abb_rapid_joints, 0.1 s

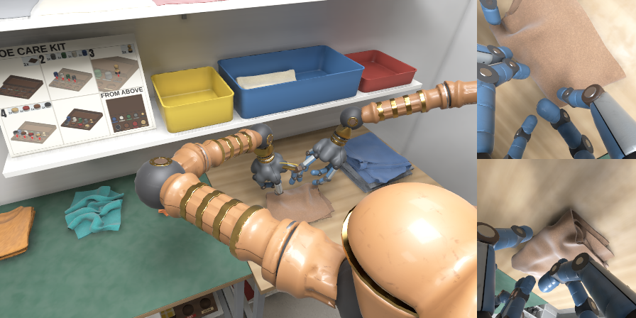R joints 38 93 -114 98 101 -48 -128, 702 -92 92, 4 34 -94, -100 0 -4, 57, tips 0 -62 179, -20 0 142, 0 15 179, -67 0 179. L joints 38 85 -105 97 90 -60 58, 701 76 91, 4 -29 -96, -100 0 -4, 57, tips 0 15 179, 67 0 179, 0 -62 179, 20 0 142. Torso joints 346. Base. Camera -34 492 920, 73 -26 -64, -34 -94 1
T_ROB_R: MoveAbsJ [38.4,92.9,-114.0,97.6,101.0,-47.8,-128.0], vmax, fine, tool0;
T_ROB_R: g_MoveTo 57.4;
T_ROB_R: Set_thumb [0.0,-62.1,179.0];
T_ROB_R: Set_index [-20.5,0.0,141.6];
T_ROB_R: Set_middle [-0.3,14.9,179.0];
T_ROB_R: Set_ring [-67.2,0.0,178.7];
T_ROB_L: MoveAbsJ [38.3,84.7,-105.2,97.3,89.8,-59.9,57.6], vmax, fine, tool0;
T_ROB_L: g_MoveTo 56.9;
T_ROB_L: Set_thumb [0.0,14.6,178.6];
T_ROB_L: Set_index [67.3,0.2,179.0];
T_ROB_L: Set_middle [0.1,-61.9,179.0];
T_ROB_L: Set_ring [20.5,0.0,141.8];
Set_torso [346.4];
Set_base [0.0,0.0,0.0];

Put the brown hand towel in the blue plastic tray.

T_ROB_R: MoveAbsJ [38.2,93.0,-114.1,97.5,101.0,-47.9,-127.9], vmax, fine, tool0;
T_ROB_R: Set_thumb [0.0,-61.8,178.7];
T_ROB_R: Set_index [-20.3,0.0,141.9];
T_ROB_R: Set_middle [-0.5,15.3,179.3];
T_ROB_R: Set_ring [-69.8,0.3,178.8];
T_ROB_L: MoveAbsJ [38.2,84.7,-105.2,97.2,89.8,-60.0,57.7], vmax, fine, tool0;
T_ROB_L: g_MoveTo 65.6;
T_ROB_L: Set_thumb [0.0,12.6,178.6];
T_ROB_L: Set_index [62.4,0.2,179.0];
T_ROB_L: Set_middle [0.1,-72.7,178.9];
T_ROB_L: Set_ring [20.3,0.1,142.1];
